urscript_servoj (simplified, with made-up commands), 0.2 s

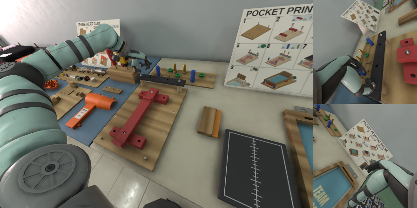R joints 108 91 -62 106 124 -89 51, 539 -271 1086, 0 0 -100, 94 34 0, 81, tips 13 -10 103, 18 89 104, 3 90 105. L joints 75 101 -58 89 139 -66 -11, 555 440 951, 0 0 -100, -84 54 0, 10, tips 15 -23 91, 15 -55 91, 5 -36 58. Torso joints 144. Base. Head 36 35. Camera 200 53 1252, 49 49 -72, 57 -81 -15
right: servoj([1.8789, 1.5866, -1.0759, 1.8506, 2.1692, -1.5496, 0.8894])
right: rq_move(0)
right: set_thumb([0.013, -0.010, 0.103])
right: set_index([0.018, 0.089, 0.104])
right: set_middle([0.003, 0.090, 0.105])
left: servoj([1.3118, 1.7581, -1.0182, 1.5455, 2.4191, -1.1542, -0.1972])
left: rq_move(223)
left: set_thumb([0.015, -0.023, 0.091])
left: set_index([0.015, -0.055, 0.091])
left: set_middle([0.005, -0.036, 0.058])
set_torso([0.144])
set_base([0.000, 0.000, 0.0000])
set_head([0.6319, 0.6039])

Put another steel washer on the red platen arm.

right: servoj([1.8785, 1.5853, -1.0762, 1.8487, 2.1691, -1.5493, 0.8884])
left: servoj([1.3991, 1.6469, -1.0282, 1.5693, 2.2088, -1.1482, 0.0892])
left: set_thumb([0.014, -0.023, 0.091])
left: set_index([0.014, -0.055, 0.091])
left: set_middle([0.005, -0.036, 0.062])
set_base([0.000, 0.000, 0.0002])
